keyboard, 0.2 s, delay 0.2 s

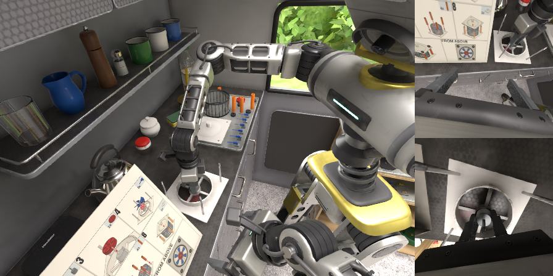R -92 595 434, 1 100 0, -3 0 100, 31. L 11 488 206, -52 77 38, 59 0 81, 110. Base. Camera 1491, -5 66 75, 100 8 0

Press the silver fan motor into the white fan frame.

R> d1 r1 w2 x31
